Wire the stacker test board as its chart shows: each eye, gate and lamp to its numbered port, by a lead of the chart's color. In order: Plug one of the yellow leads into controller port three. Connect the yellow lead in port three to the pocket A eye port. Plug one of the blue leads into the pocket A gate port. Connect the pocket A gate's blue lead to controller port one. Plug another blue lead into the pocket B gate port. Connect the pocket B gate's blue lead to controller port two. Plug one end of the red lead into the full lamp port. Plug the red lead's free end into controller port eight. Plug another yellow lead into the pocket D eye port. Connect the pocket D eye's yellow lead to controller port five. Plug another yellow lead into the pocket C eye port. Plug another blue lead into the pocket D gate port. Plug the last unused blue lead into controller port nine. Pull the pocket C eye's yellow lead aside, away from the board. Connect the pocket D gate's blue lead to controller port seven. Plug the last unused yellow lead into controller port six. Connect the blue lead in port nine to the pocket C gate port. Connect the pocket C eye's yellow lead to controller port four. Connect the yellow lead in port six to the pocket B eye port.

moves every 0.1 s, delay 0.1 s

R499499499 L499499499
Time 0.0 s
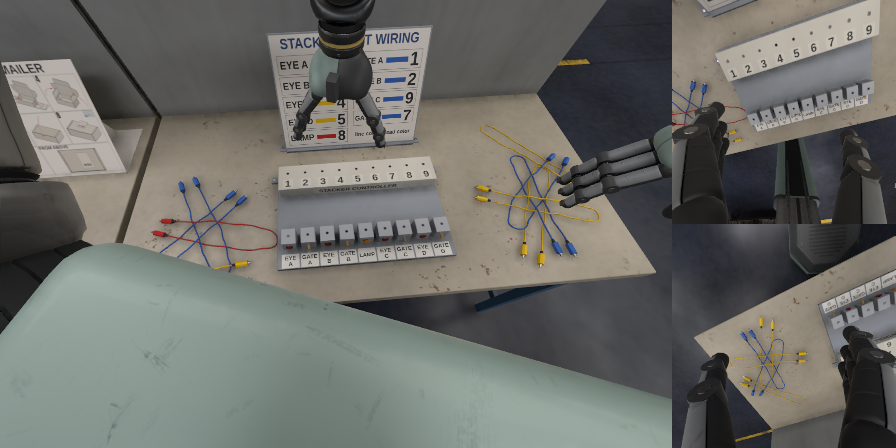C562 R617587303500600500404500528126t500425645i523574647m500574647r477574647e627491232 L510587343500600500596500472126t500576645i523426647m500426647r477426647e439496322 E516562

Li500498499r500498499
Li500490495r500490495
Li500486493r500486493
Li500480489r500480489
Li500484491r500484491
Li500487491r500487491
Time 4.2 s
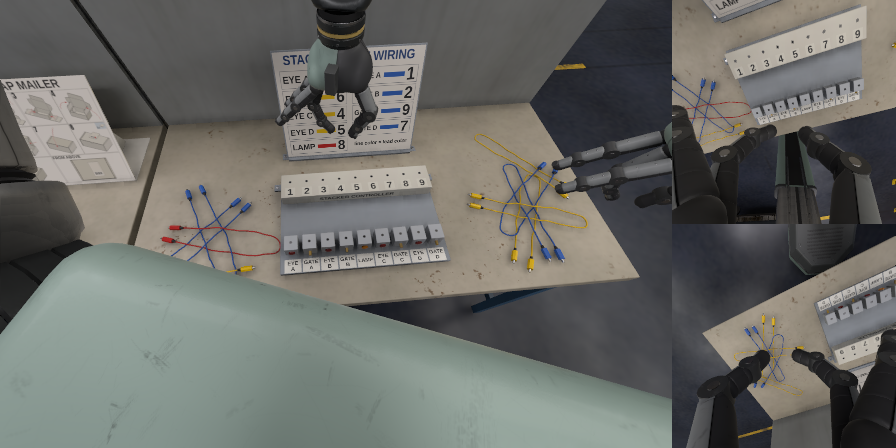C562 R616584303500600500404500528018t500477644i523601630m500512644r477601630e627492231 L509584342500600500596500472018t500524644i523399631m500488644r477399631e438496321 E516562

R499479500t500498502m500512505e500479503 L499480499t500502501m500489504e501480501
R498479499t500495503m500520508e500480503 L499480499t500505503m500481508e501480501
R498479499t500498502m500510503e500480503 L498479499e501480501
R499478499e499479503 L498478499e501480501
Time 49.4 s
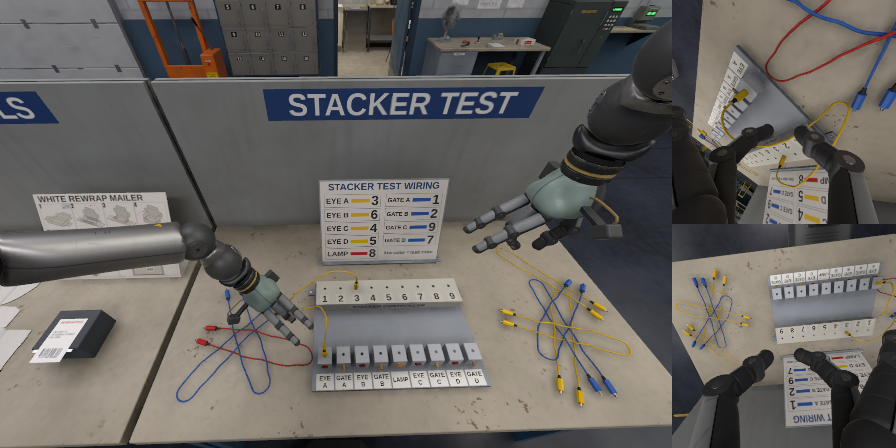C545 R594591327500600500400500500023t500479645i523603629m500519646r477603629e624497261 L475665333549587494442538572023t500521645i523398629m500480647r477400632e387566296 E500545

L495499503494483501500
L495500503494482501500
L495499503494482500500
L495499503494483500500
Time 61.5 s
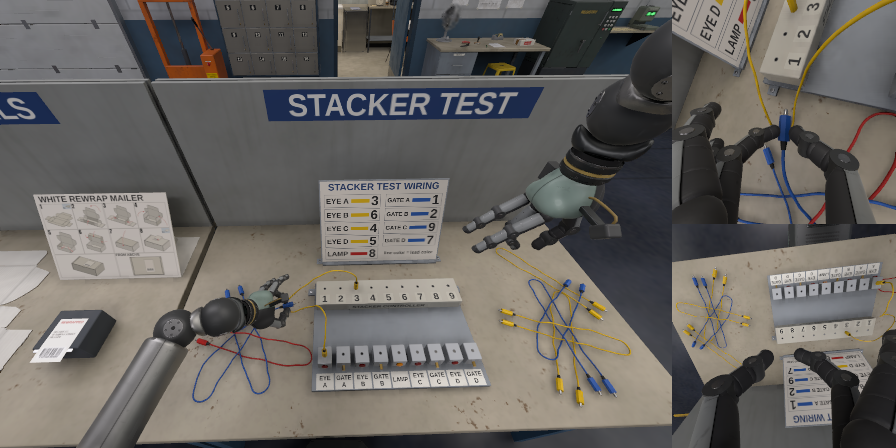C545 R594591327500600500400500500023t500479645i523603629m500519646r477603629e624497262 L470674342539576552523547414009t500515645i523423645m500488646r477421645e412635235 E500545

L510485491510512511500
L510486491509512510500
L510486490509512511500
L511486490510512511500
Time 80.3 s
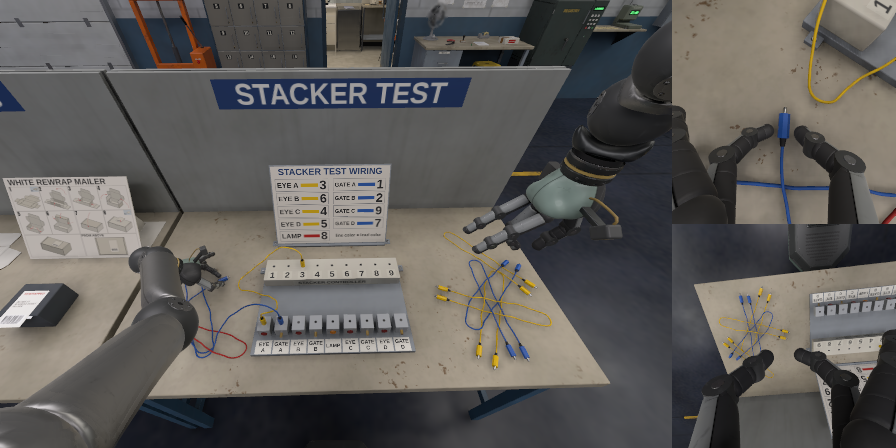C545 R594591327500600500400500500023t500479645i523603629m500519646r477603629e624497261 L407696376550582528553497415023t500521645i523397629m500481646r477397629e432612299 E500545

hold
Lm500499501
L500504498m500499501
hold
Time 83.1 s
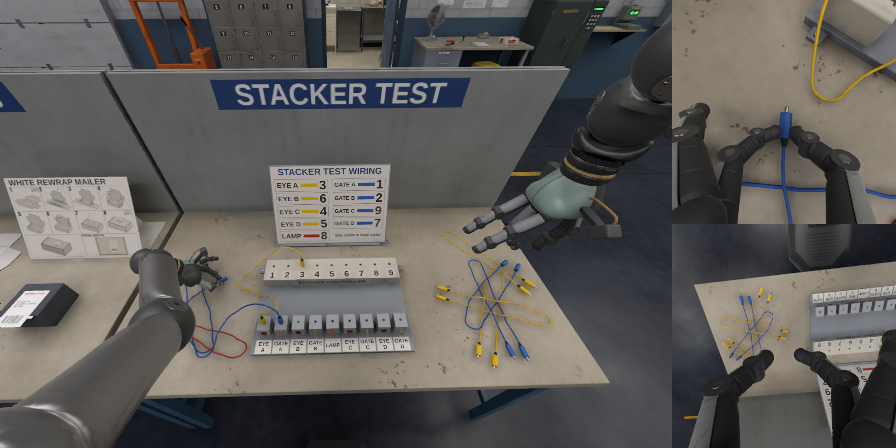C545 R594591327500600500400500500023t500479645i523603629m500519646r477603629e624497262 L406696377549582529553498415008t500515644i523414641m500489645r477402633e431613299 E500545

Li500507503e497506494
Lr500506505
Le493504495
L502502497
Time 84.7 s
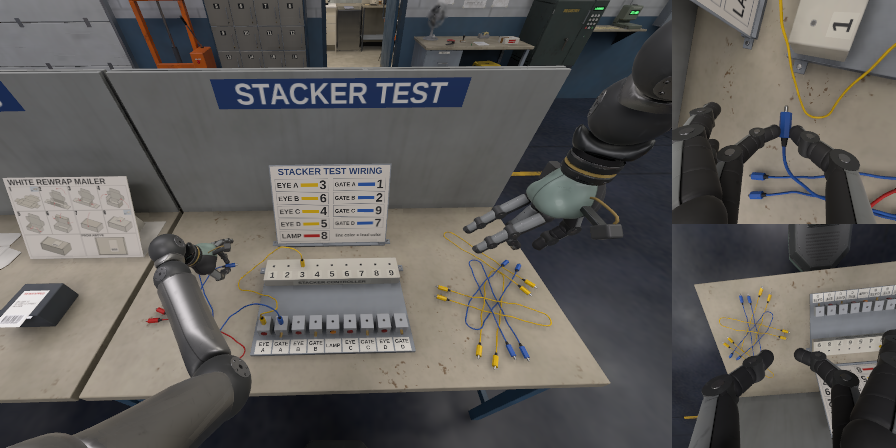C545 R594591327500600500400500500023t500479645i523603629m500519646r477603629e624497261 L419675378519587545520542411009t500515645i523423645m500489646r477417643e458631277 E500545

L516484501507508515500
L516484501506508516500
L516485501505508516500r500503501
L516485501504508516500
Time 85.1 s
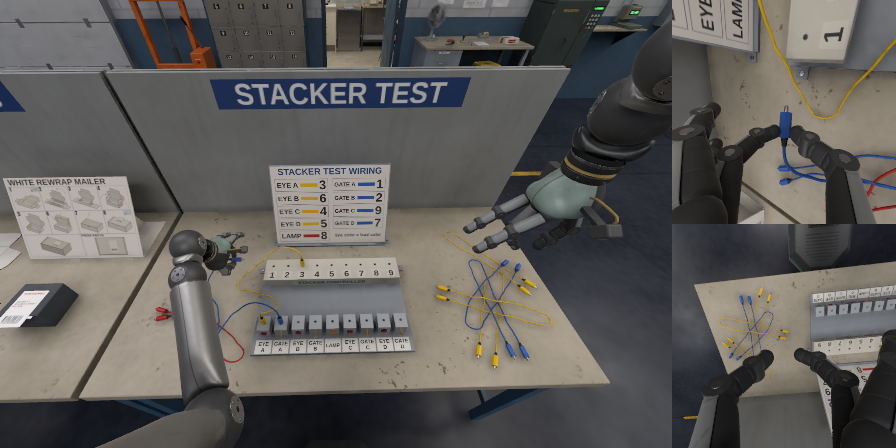C545 R594591327500600500400500500023t500479645i523603629m500519646r477603629e624497261 L426668379503586551498552414009t500515645i523423645m500489646r477420644e452637265 E500545

L516485501504509516500
L516485501504508516500
L517485501503508517500
L517486500502508517500
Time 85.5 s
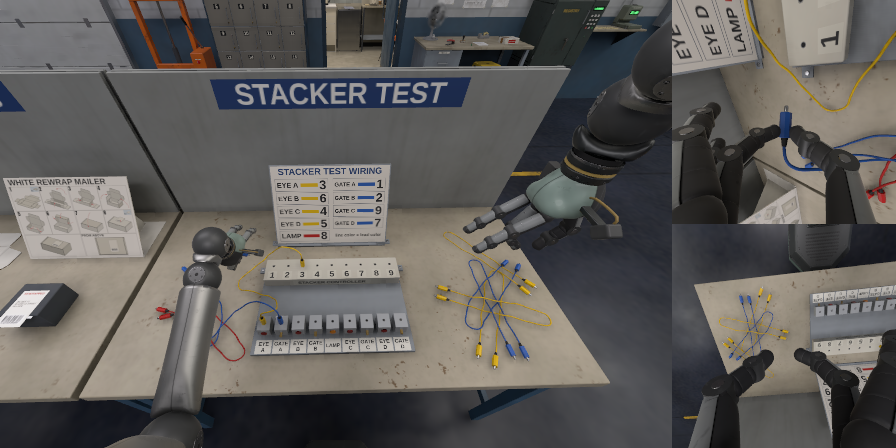C545 R594591327500600500400500500023t500479645i523603629m500519646r477603629e624497261 L432662380490582556477553418009t500515645i523423645m500489646r477422645e439638260 E500545

L518487500501507516500
L519488501501507517500
L520490501500507517500t500492497m500511495
L520493501499507517500
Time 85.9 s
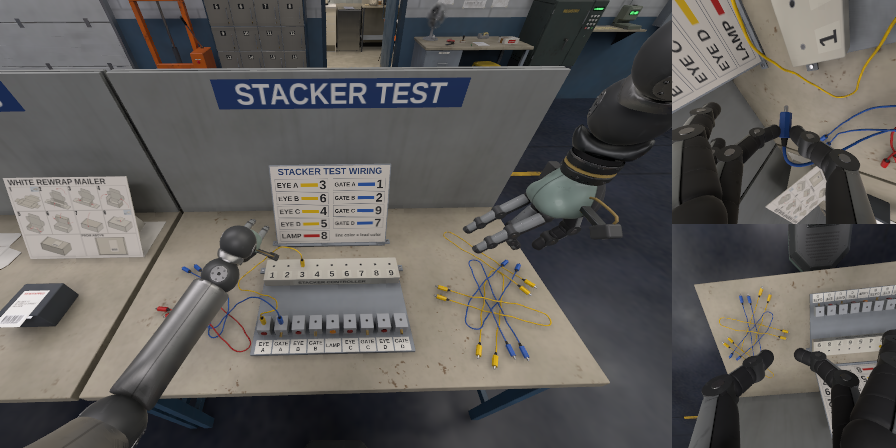C545 R594591327500600500400500500023t500479645i523603629m500519646r477603629e624497261 L441656381473576560454544423009t500515645i523423645m500489646r477422645e413628268 E500545

L521496501499507517500t500493498m500510496r500501500
L522499501498506518500
L522504501497506518500
L520508501497506518500t500491497m500512495
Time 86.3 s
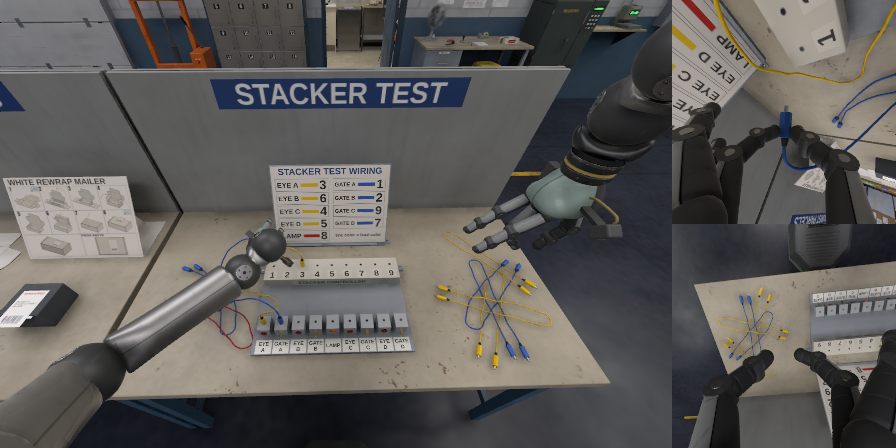C545 R594591327500600500400500500023t500479645i523603629m500519646r477603629e624497261 L448655383461569561439530427009t500515645i523423645m500489646r477423645e407618280 E500545

L516513500497505517500t500493497m500510496
L512519500497504517500t500492496m500511495
L508527500496504516500t500493497m500510496
L503530499496503513500
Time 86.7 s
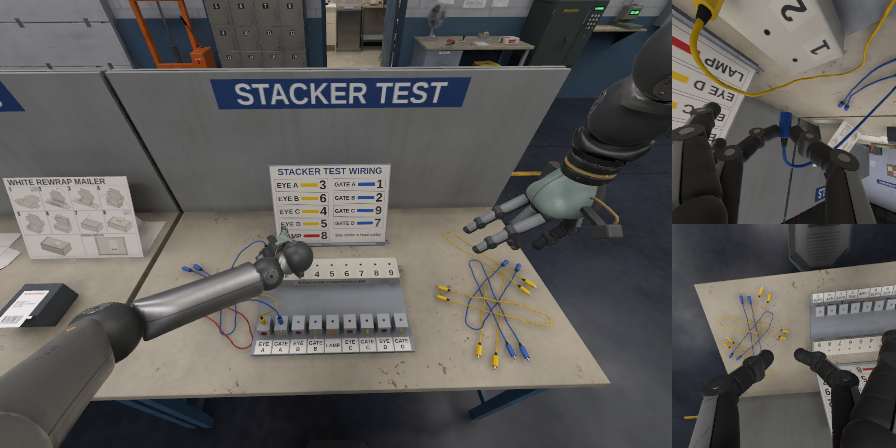C545 R594591327500600500400500500023t500479645i523603629m500519646r477603629e624497261 L455662383448559561429509431009t500515645i523423645m500489646r477423645e412609294 E500545

L501527498498502507500t500492497m500511495
L500521499m500511496
L499512498t500491497m500513495
Lt500489496m500516493
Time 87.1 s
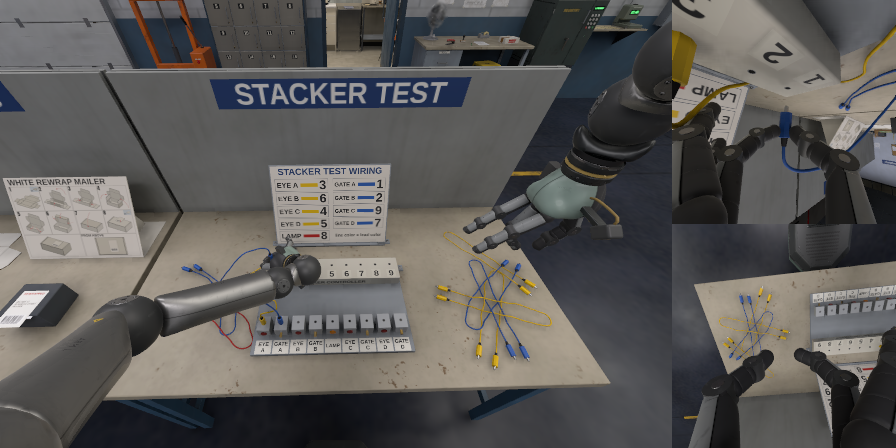C545 R594591327500600500400500500023t500479645i523603629m500519646r477603629e624497261 L455672384444556561427501432009t500515645i523423645m500489646r477423645e419609297 E500545

L500500498t500487495m500518492
Lt500486494m500521490
Lt500484493m500523488
Lm500524488
hold
Lt500484493
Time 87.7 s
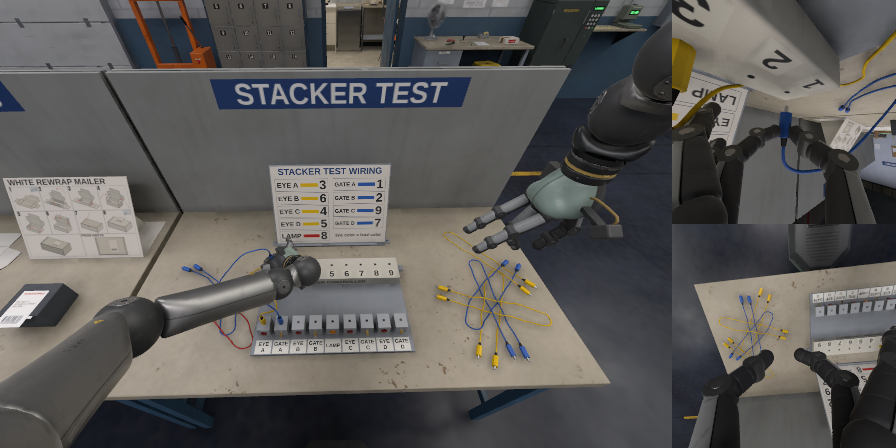C545 R594591327500600500400500500023t500479645i523603629m500519646r477603629e624497261 L455673383444556561427501432007t500514645i523423645m500489646r477423645e419610297 E500545

L499500498
L501506498
L502511498
L502511498
L500507498
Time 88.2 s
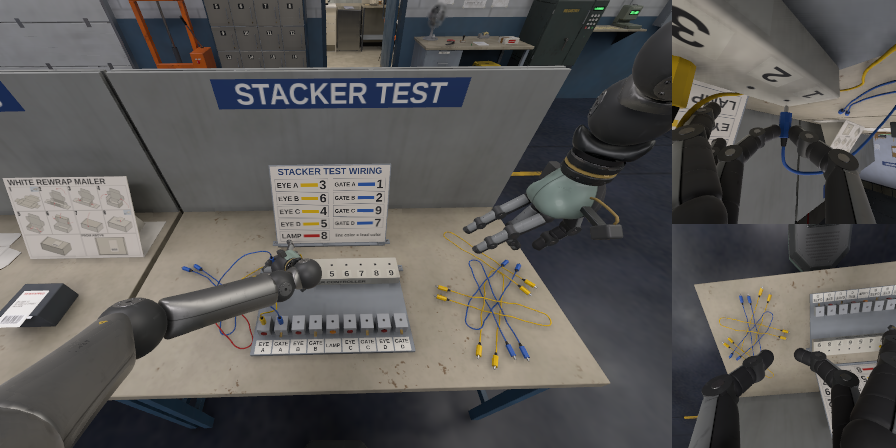C545 R594591327500600500400500500023t500479645i523603629m500519646r477603629e624497261 L456676383444556561427501432007t500514645i523423645m500489646r477423645e421610297 E500545

L499503499
hold
hold
hold
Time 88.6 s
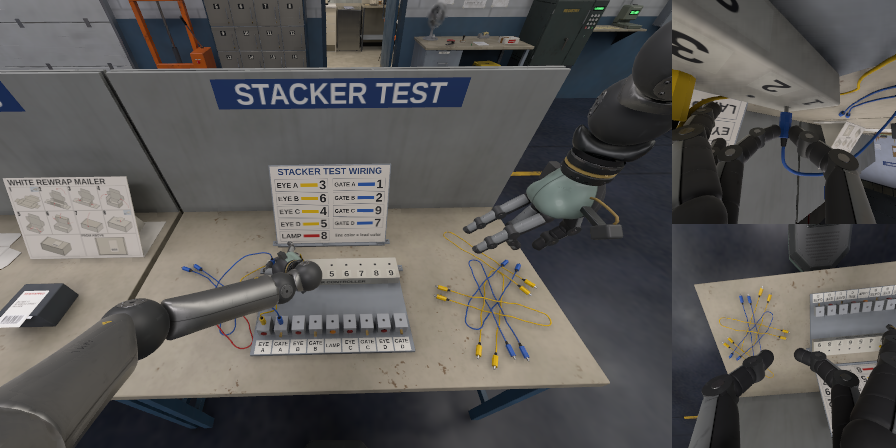C545 R594591327500600500400500500023t500479645i523603629m500519646r477603629e624497261 L456678383444556561427501432007t500514645i523423645m500489646r477423645e421611297 E500545

hold
L499497499
L499495499
hold
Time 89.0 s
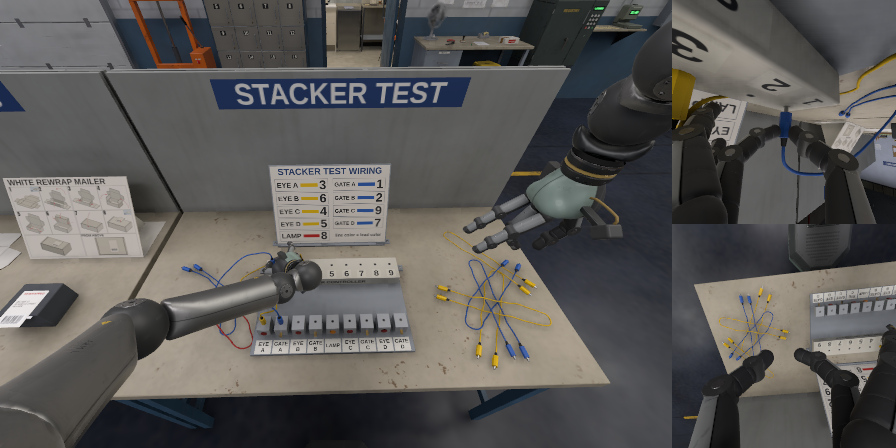C545 R594591327500600500400500500023t500479645i523603629m500519646r477603629e624497261 L456677383444556561427501432007t500514645i523423645m500489646r477423645e421611297 E500545

L499498499t500489496m500516493
L499500499t500493498i500500501m500510496
L499501499
L499502499
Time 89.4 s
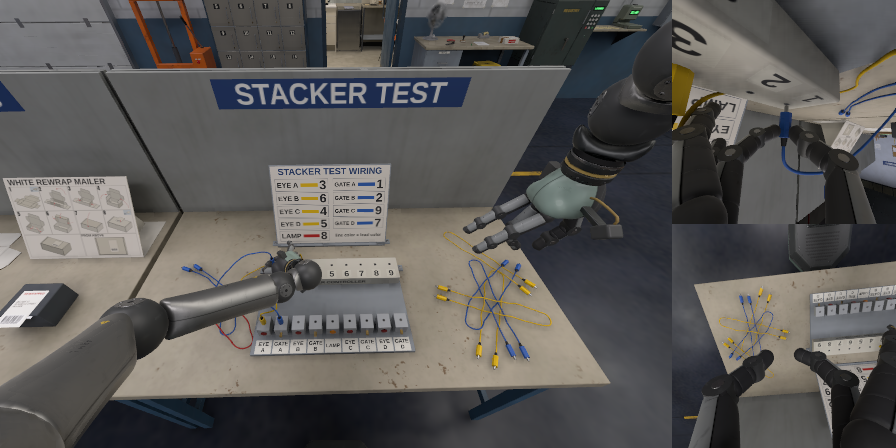C545 R594591327500600500400500500023t500479645i523603629m500519646r477603629e624497261 L456677383444556561427501432008t500515645i523422645m500489646r477423645e421611297 E500545

L499502499t500492497
hold
L499501498
hold
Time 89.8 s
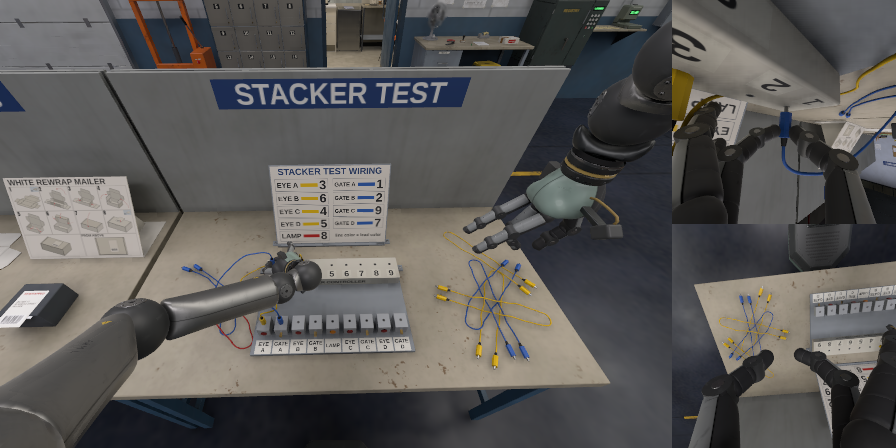C545 R594591327500600500400500500023t500479645i523603629m500519646r477603629e624497261 L456678383444556561427501432009t500515645i523423646m500489646r477423645e421611297 E500545

L499500499t500491497i500499499m500512495
Lt500490496m500515494
Lt500488495m500517492
Lt500487494m500519491
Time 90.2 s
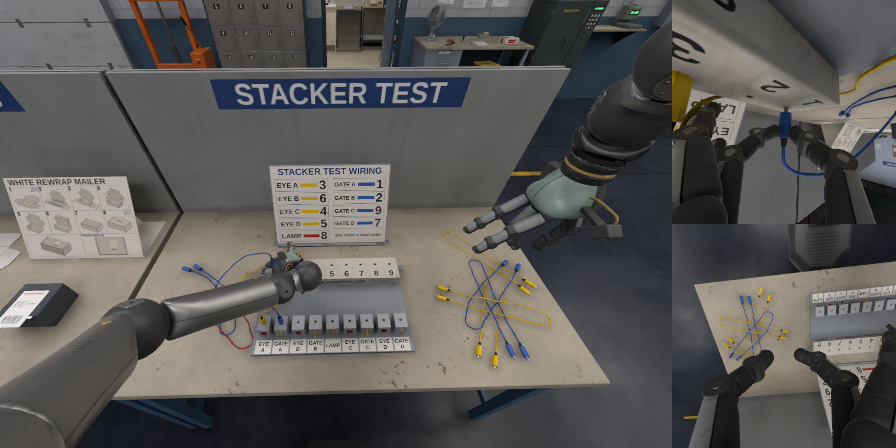C545 R594591327500600500400500500023t500479645i523603629m500519646r477603629e624497261 L456678383444556561427501432008t500514645i523422645m500489646r477423645e421611297 E500545

Lt500485494m500521490
Lt500486494m500520490
L499501499t500489496i500501500m500517493
L499502499t500489495m500517492
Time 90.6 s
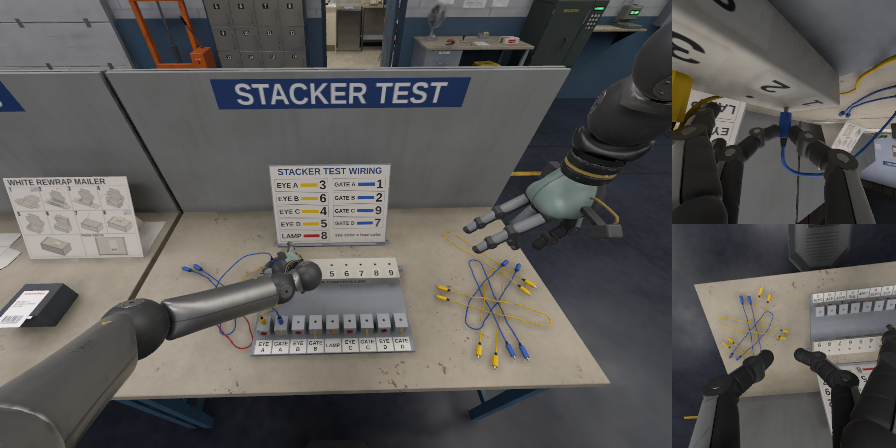C545 R594591327500600500400500500023t500479645i523603629m500519646r477603629e624497261 L456678383444556561427501432008t500514645i523422645m500489646r477423645e421611297 E500545

L499503499t500488495m500519491
L499505499t500485493m500523489
L499506499t500483492i500499500m500526486
L498508499t500480490m500529483
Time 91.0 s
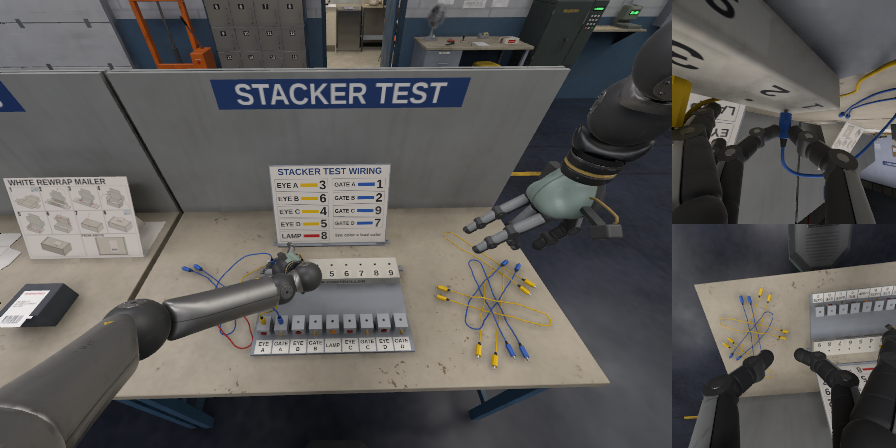C545 R594591327500600500400500500023t500479645i523603629m500519646r477603629e624497261 L456679383444556561427501432007t500514645i523423645m500489646r477423645e422611297 E500545

L498510500t500479489m500532481
L498510500t500477487m500535478
hold
Lt500477488
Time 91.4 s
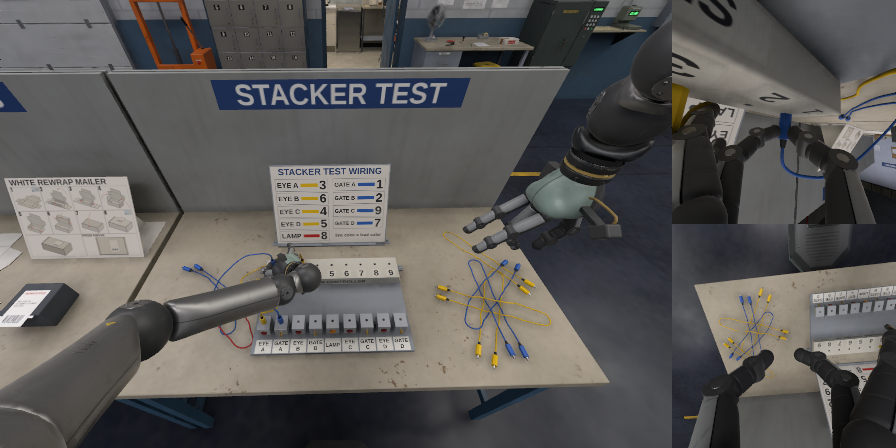C545 R594591327500600500400500500023t500479645i523603629m500519646r477603629e624497262 L455680384444556561427502432006t500513644i523422645m500489646r477423645e422612298 E500545

L498508500
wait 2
L499503499t500480490i500498499m500531482r500497499
L499500499t500491496i500495498m500517492r500489495
L499499499t500504500i500486492m500499499r500482490
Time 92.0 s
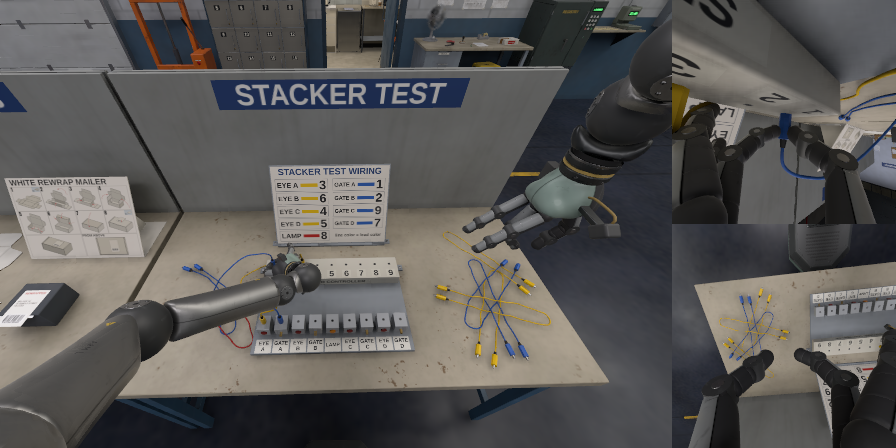C545 R594591327500600500400500500023t500479645i523603629m500519646r477603629e624497262 L455680384444556561427502432006t500513644i523421645m500489646r477422645e422612297 E500545

Lt500508501i500478486m500492501r500482489
Lt500508501i500479485m500491501r500487491
Lt500508501i500483486m500491501r500490492
L502498498t500503500i500489489m500496500
